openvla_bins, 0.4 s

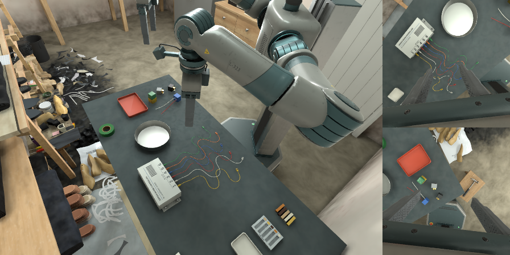R -185 -418 878, -5 66 75, 8 -75 66, 128. L -5 -43 621, -5 66 75, 3 -75 66, 67. Camera 1476, 5 -66 -75

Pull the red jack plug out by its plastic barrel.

128 128 128 128 128 128 255 110 181 138 130 91 86 18
